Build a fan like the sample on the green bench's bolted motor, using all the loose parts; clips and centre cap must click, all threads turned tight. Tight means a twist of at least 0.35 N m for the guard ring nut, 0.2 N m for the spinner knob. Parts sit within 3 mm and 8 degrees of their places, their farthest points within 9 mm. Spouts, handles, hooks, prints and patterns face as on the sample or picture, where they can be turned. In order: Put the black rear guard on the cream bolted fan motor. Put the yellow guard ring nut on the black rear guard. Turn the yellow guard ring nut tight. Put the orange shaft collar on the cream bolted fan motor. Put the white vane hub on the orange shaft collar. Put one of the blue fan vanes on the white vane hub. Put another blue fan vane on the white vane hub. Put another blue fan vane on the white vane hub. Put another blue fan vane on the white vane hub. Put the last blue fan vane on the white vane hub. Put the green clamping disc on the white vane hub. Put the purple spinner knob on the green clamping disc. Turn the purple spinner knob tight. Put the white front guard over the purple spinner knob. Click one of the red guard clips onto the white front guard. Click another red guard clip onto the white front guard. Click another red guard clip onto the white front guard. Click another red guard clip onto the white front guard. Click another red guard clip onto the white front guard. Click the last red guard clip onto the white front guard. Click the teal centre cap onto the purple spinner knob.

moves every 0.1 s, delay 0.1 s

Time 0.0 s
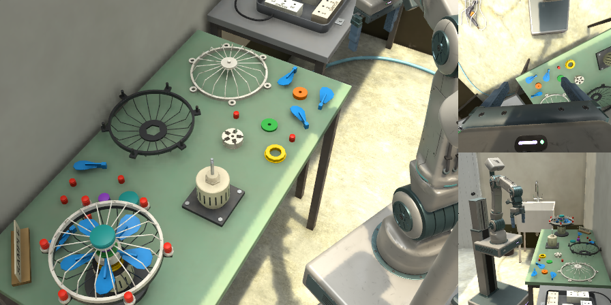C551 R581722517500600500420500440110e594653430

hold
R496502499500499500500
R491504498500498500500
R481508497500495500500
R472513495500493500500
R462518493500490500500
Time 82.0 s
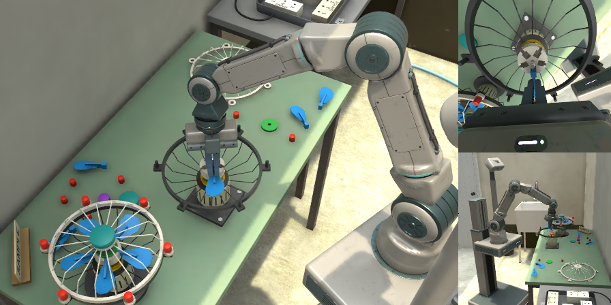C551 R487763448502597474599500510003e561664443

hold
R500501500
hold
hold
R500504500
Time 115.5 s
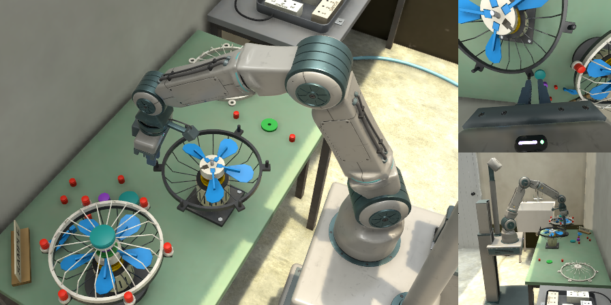C551 R450758454488599507473503404013e533661422

R467499486498482498500e475515500
R468499486498482498500e475515503
R468499487498481498500
R468500487498481499500
R468500486498482499500
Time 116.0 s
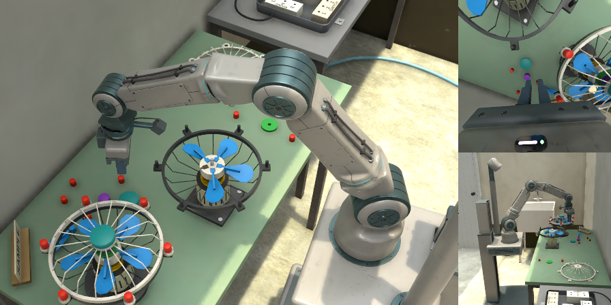C551 R433758447492600500507500400013e520669424

R468499486497482499500
R468499486497481500500
R468501487497481500500
R468503486497481500500
R468509487497482500500
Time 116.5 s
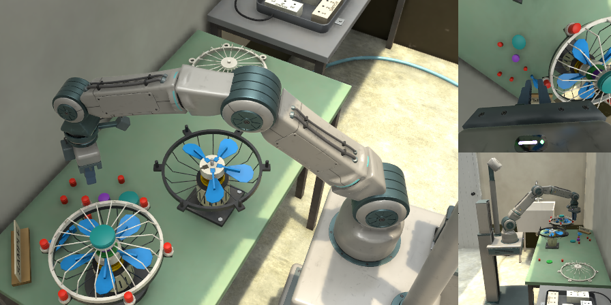C551 R416758440494600492541495409013e506681427

R469515486497482501500
R470524486496482501500
R472533487496482501500
R476542489497485501500
R481545491498488501500
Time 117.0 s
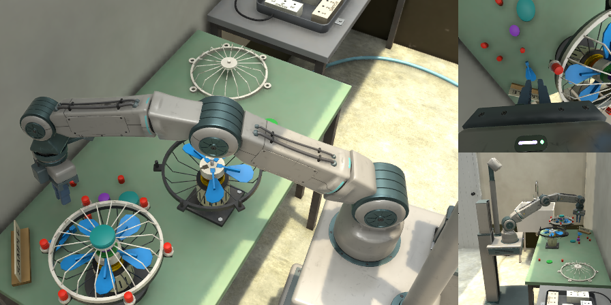C551 R401770433498599485568490427013e491703430

R487544494499493501500
R492542497499497501500
R495538499
R497535500
R498527501
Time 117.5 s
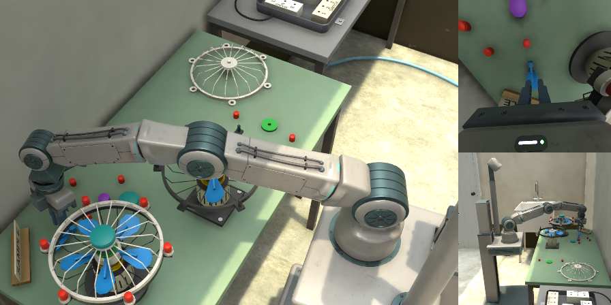C551 R395792431498598483574490434013e483721431

R499518501
R500508500
R500503500
hold
hold
R500502500
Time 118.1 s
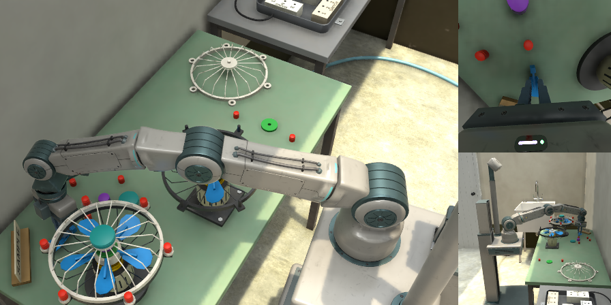C551 R395799431498598483574490434013e482725431

R500505500500499500500
R500507500
R500507500
R500504500
hold
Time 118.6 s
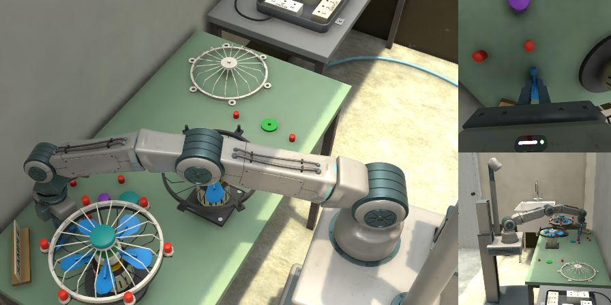C551 R395801431498598483575490434013e482727431

hold
R500500500500500500495
hold
R500500500500500500497
hold
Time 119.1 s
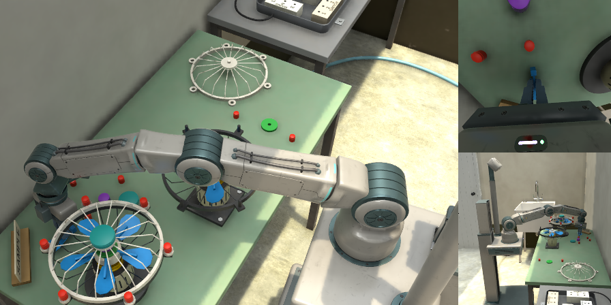C551 R395802431498598483575490434005e482727431

R500499500
R501494500
R501486500
R502472500
R503461500
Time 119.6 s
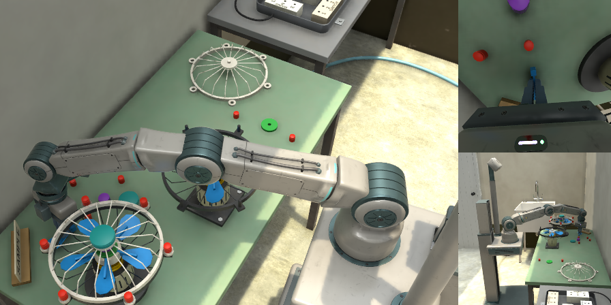C551 R395799431498598483575490434003e482725431

R505451501500501500500
R507446501
R512444503500502500500
R516445505501502500500
R519446507501503500500
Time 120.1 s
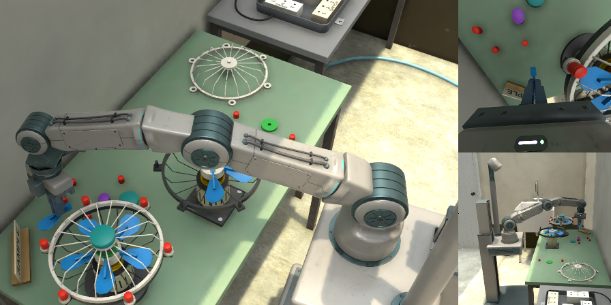C551 R398774431497599483574490433003e487710431

R521449508500504500500
R529458510500505500500e529455497
R539468512501506500500e537449495
R547481513502507500500
R552492515502508500500
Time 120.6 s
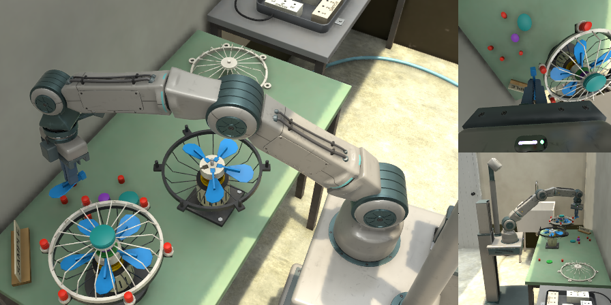C551 R412751436495599484568492427003e501687430

R555499516501508500500
R555501516501508500500
R555503516501508500500
R555506515501508500500
R555507516501509500500
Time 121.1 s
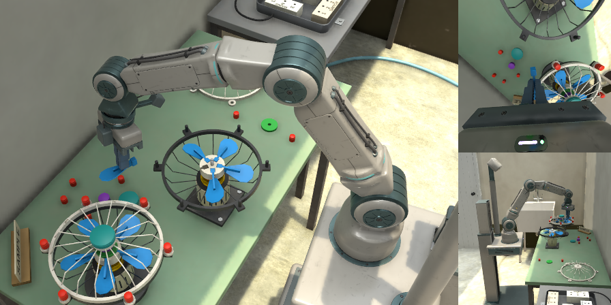C551 R440749444492599488557495418003e527665429

R554507516501509500500
R554507515501508501500
R552509515501508501500
R542516512501506500500
R529523508500504500500
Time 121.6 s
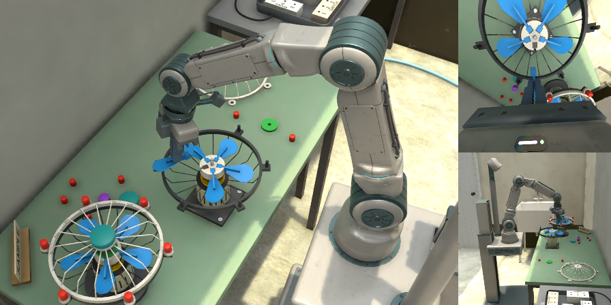C551 R469753452488599491544497410003e549655428

R514523505
R505517502500501500500
R500509500
hold
hold
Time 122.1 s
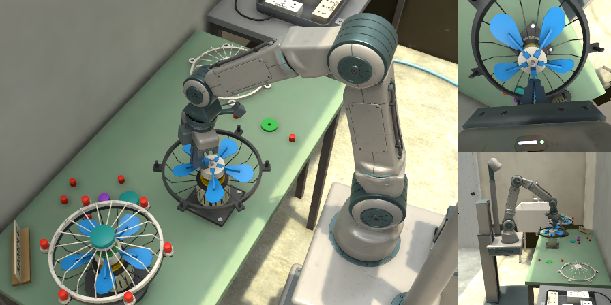C551 R476762454488599492540497408003e551655429

hold
R499502500500500499500
R499505500500500498500
R499506500
R499506500
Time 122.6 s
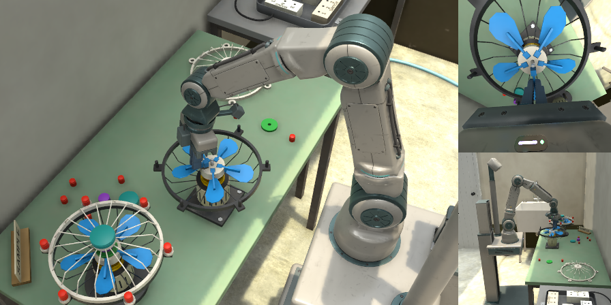C551 R476764454490599492540497408003e549656429

hold
hold
R501500500499500500500
R501498500498501500500
R500498500
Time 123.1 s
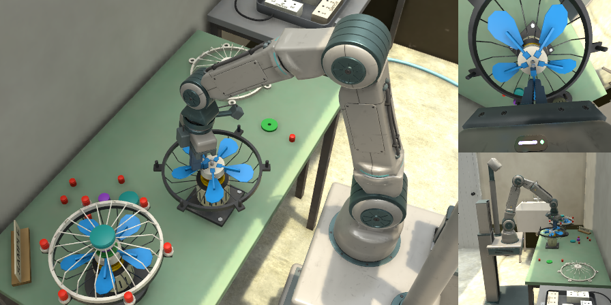C551 R476764454490599491540496408003e548656429

hold
R500501500
R500502500
R500502499
R501501499
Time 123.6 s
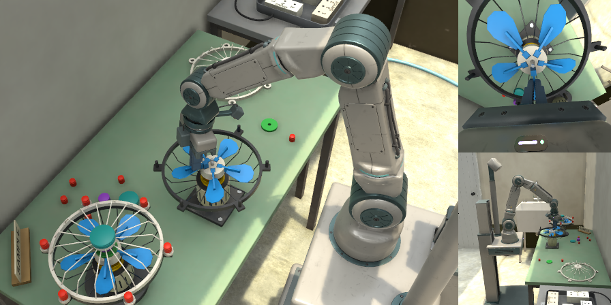C551 R476764454489599490539495408003e548656429

R500500500
R499500502
R499501502
R500502500
R501501499
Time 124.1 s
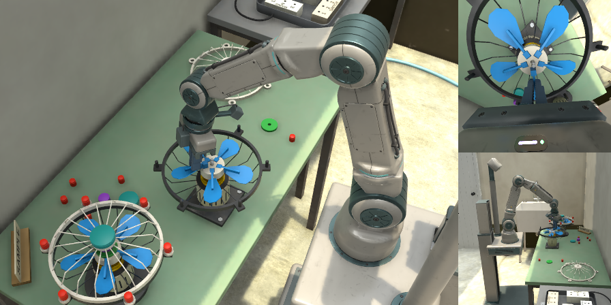C551 R476764454489599490539495408003e548656429

hold
hold
hold
R500504500
R500508500
R500509500
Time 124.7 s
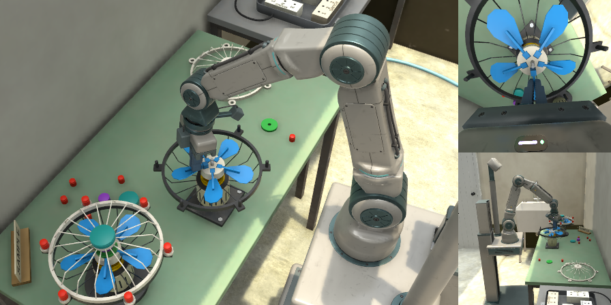C551 R476765454489599490539495408003e548656429

R500508501
hold
R500502500500500500510
R500500500500500500506
hold
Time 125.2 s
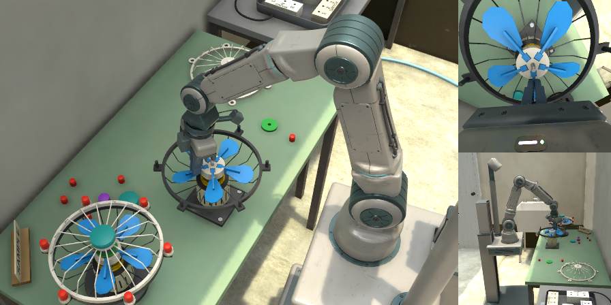C551 R476768454490599490539495408005e546657430

hold
R500500500
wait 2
R500494500
R501487501500499500540
R506478509500499500540
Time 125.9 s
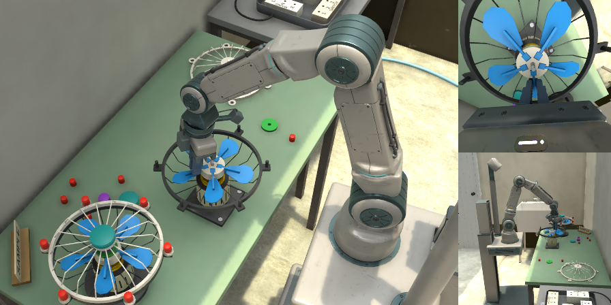C551 R476767454490599490539495408009e546657430

R513474519501499500540
R522479532502499499540
R530489541502498498540
R533497546502498498540
R533501547502498498529
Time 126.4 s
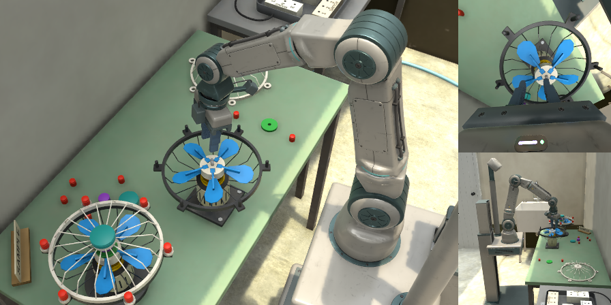C551 R484758466491599492541497409036e554654430

R533503547502498498500
R533505547502498498500
R533510546503498498500
R531515545503498498500
R528524542502498498500
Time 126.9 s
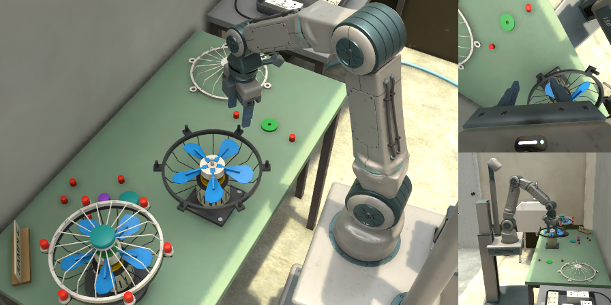C551 R504761493495600496545499411065e554655436

R526532538502499498500
R525539534502499498500
R523541532502499498500e478516530
R522543532502499498500e478518532
R521542530502499499500
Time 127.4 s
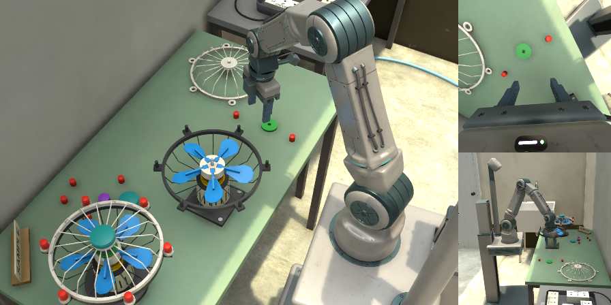C551 R517779512498600498547499412065e545661450

R520539527502499499500
R516535523
R509526514501499499500
R504517505
R501508500
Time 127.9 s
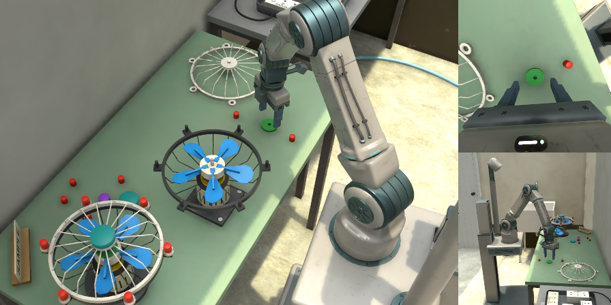C551 R525797523500600500549500413065e539671466

hold
hold
hold
R500503500
R500507500
R500511499
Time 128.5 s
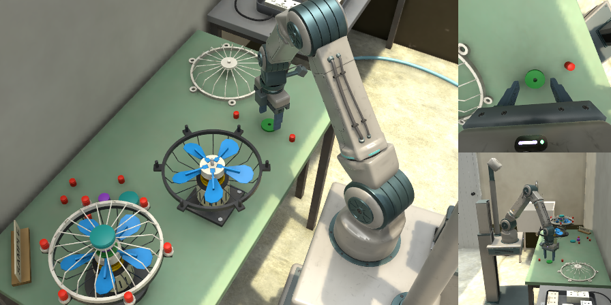C551 R525799523500600501549500413065e538672468

R500513499
R500511500
R500508500
R500504500
hold
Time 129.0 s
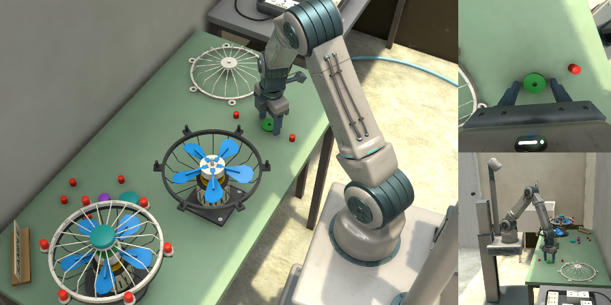C551 R525805523500600500549500413065e537675471

hold
R500500500500501500460
R500500500500501500460
R500500500500500500460
R500500500500500500490
R500497500500500500490
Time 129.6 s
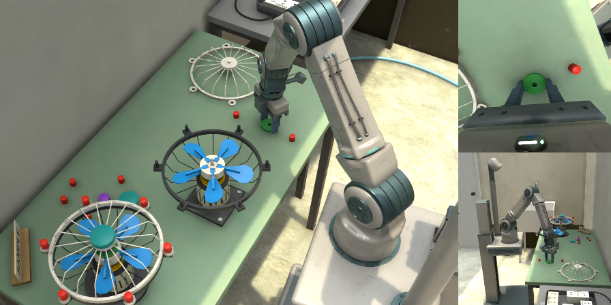C551 R525805523500600500548500412045e537675471

R500491500500500500490
R498482496500498500500
R493472489500495500500
R488463481500492500500
R485458475500489500500
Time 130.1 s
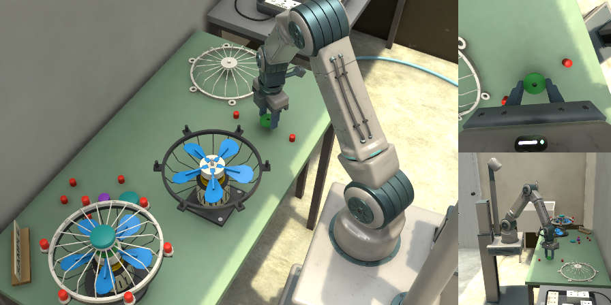C551 R523796520500600501552501415045e539671466

R484456472500487500500
R483456471500487500500
R483457471499487500500
R482457470499487500500
R480460468499486500500
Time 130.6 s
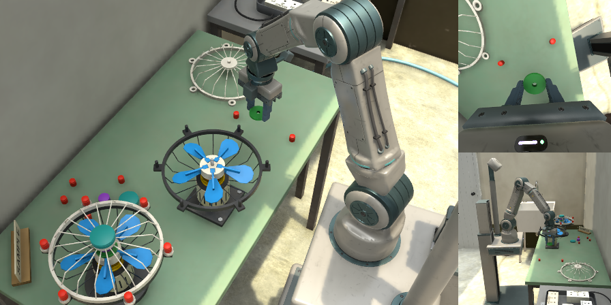C551 R516775507500600501569501427045e548659447

R478465464500484500500
R477473461500482500500
R475482458500481500500
R474490458499481500500
R474495458499481500500
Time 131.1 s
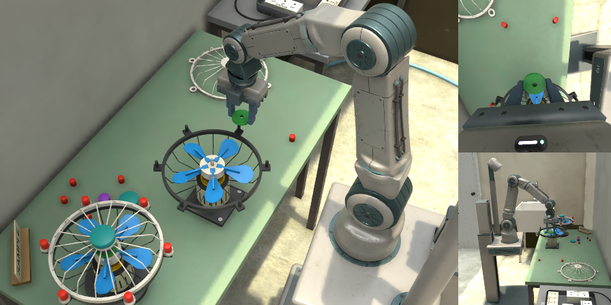C551 R502758485500600501589501454045e558654434

R474497458500481500500
R475497457500481500500
R476499459500482500500
R478500464499484500500
R484504473499488500500
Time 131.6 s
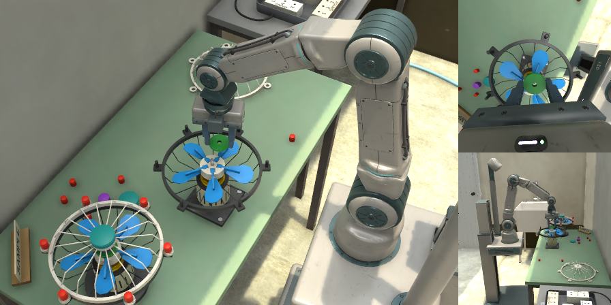C551 R489757463500600501599500487045e558653429

R492509486
R498510496500498501500
hold
R500501500
hold
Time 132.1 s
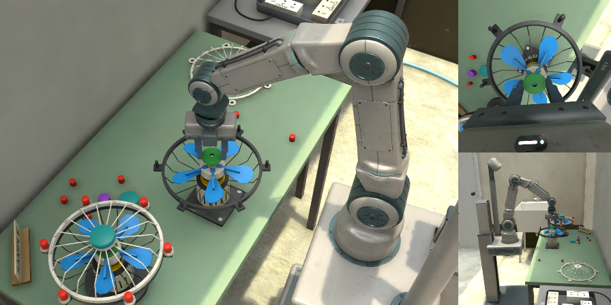C551 R486760458499600500600501495045e555654429

hold
R500502501
R500505500
R500507500
R500507500
R500509500
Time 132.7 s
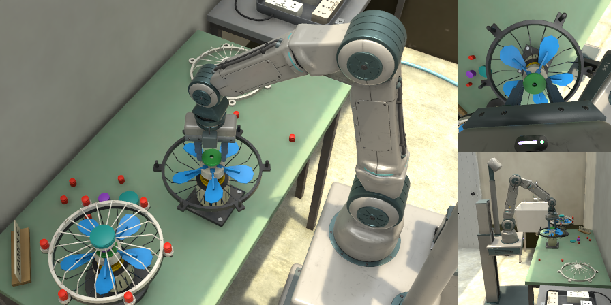C551 R486762458499600500600501495045e554654429

R500512500
R500511500
R500508500
R500504500
R500502500500500500512
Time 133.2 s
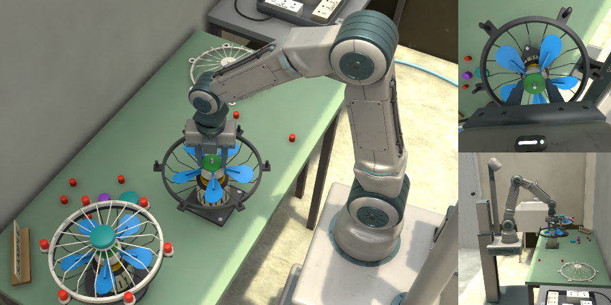C551 R486767458499600500600501495045e551655431

hold
hold
hold
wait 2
R500494500
R499487500
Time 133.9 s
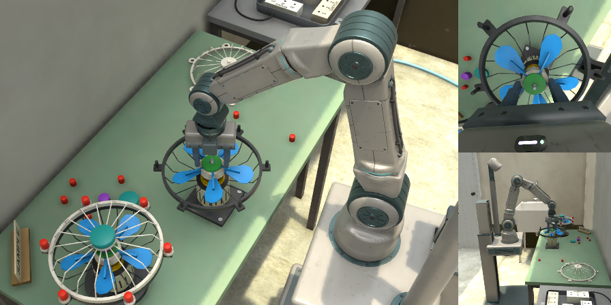C551 R486767458499600500600501495057e551655431

R493479500500497500500
R484476500500493500500
R469483500500488500500
R457493500500484499500e468510505
R450499500500482499500
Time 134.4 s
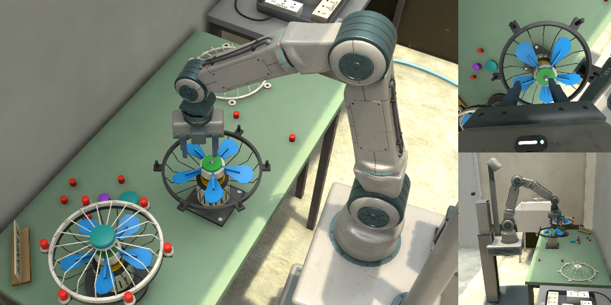C551 R479758458499600500600501504057e551655430

R449501499500481500489
R451501500500481501500
R451503500500481501500
R450506499500481500500
R451511500500482500500
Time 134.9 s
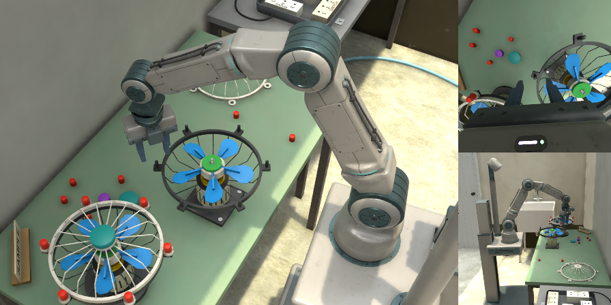C551 R450759458500600500591500541046e530664435

R453521500500483501500
R457531500500484501500
R463539499500486501500
R469545500500488501500
R472547500500489501500
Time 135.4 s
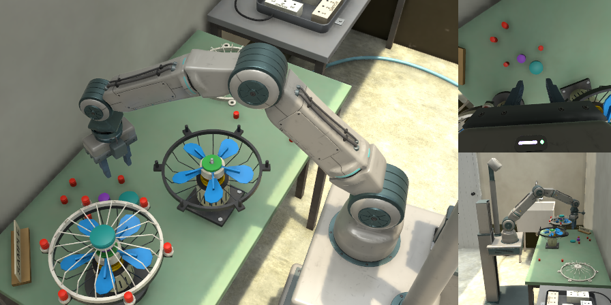C551 R428773458500600500576500566046e510680441

R474547500500490501500
R477543499500492500500
R482537500500493500500
R489527500e487520498
R496518500500498501500e493510497
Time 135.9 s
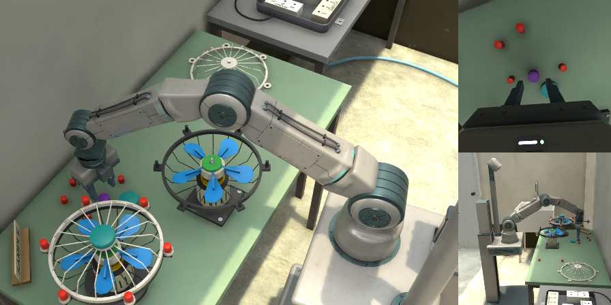C551 R416796458500600500564500577046e496699444

R499508499e498503498
hold
hold
hold
hold
R500503500
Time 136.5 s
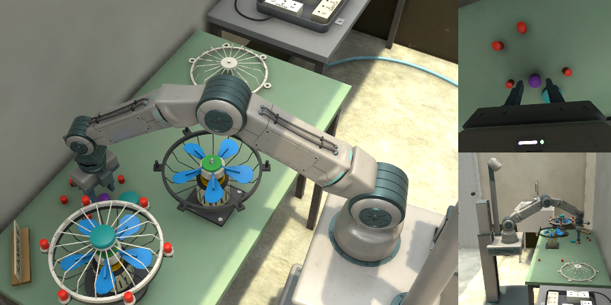C551 R415799457500600500564501577046e494702444

R500506500
R500509500
R500511500
R501510500
R501508500
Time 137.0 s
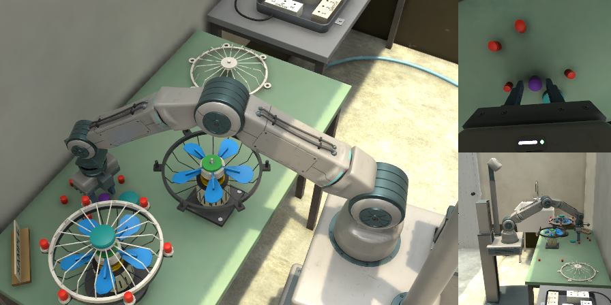C551 R415803457500600500564501577046e493703444

R500504501
hold
hold
R500499500500500500460
R500500500500500500460
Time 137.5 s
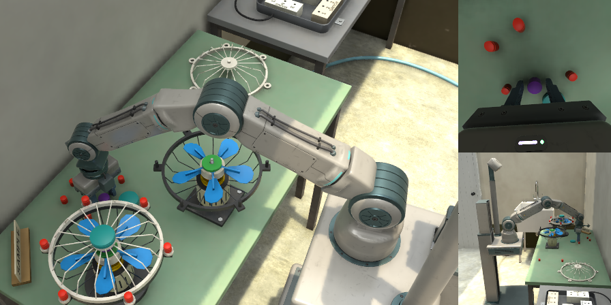C551 R415804458500600500564501577046e492704444

R500500500500500500460
R500500500500500500490
R500499500500500500490
R500494500500500500490
R502486500
R508474500
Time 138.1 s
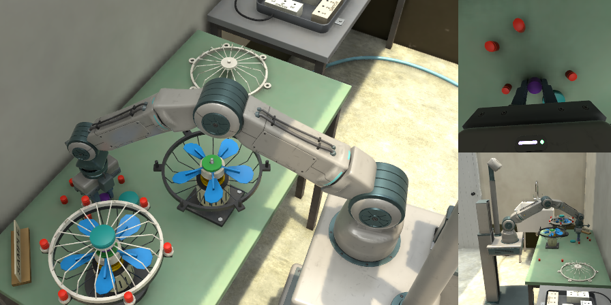C551 R415804458500600500564500577028e493704444

R516464500
R524456500500499500500
R529452500
R532451500500498499500
R532452500500498499500
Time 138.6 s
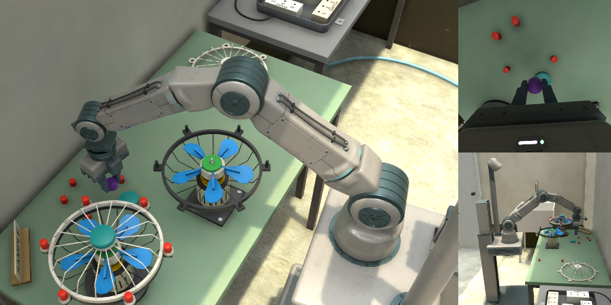C551 R424784458499600500563501578028e503688443

R534454500
R537457501500499500500
R544464501500498500500
R549473501500497499500
R554483500500497499500
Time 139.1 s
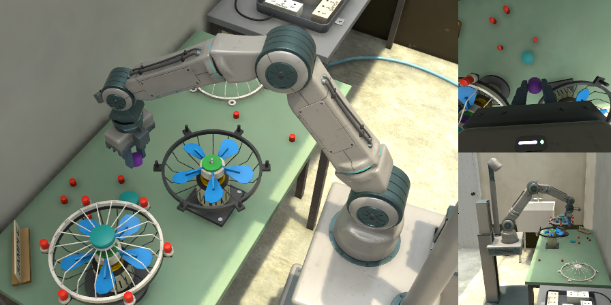C551 R444761458499600500560500580028e524669441

R556491500500497499500
R558496501500497499500
R557498501500497499500
R552499501499498500500
R545501500499498500500
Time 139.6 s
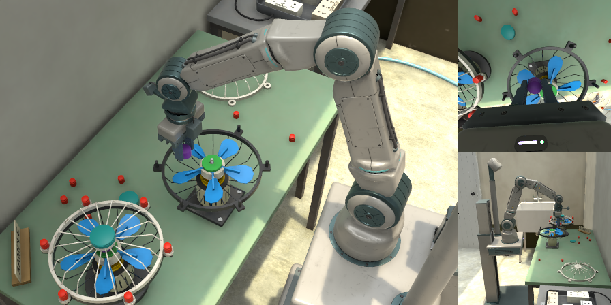C551 R473756458500600501556500583028e548656434

R528506500
R512511500
hold
R500503501
hold
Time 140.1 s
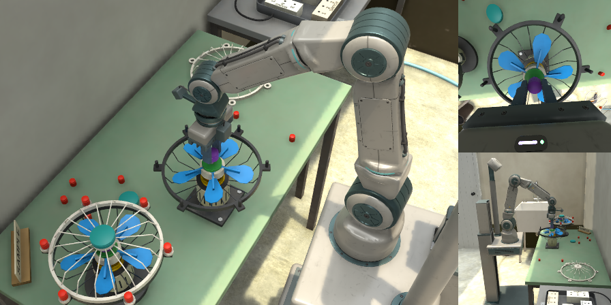C551 R486759458500600500554500584028e556654431

hold
R499503500
R499506500
R499508500
R500508501
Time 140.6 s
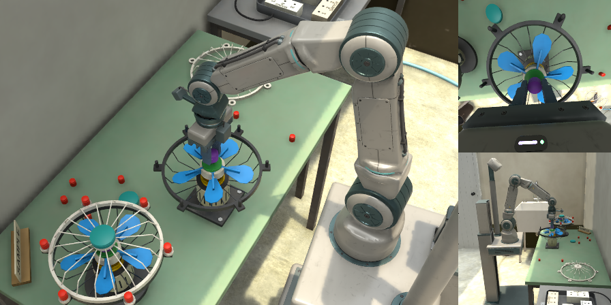C551 R486761458500600500554500584028e555654431

R500508500
R500507500501502500500
R500504500501515500500
R501504500500530500500
R501504501500543500500
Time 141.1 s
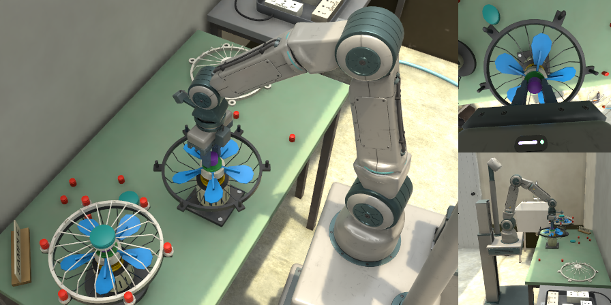C551 R486763458499600500561500579028e554654432

R501504500500550500500
R501504500500553500500
R501504500500554500500
R501504500500555500500
R501504500500554500500
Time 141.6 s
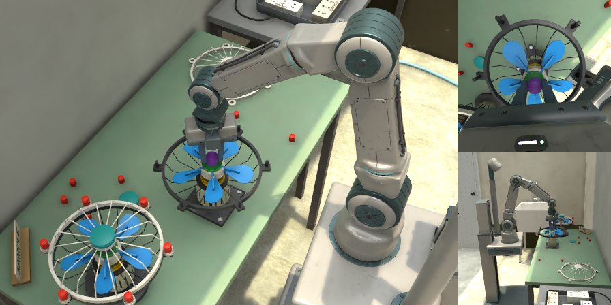C551 R486763458499600501600501504028e554654431

R501504500500554500500
R501504500500554500500
R501504500500554500500
R500504500500554500500
R500504500500555501500
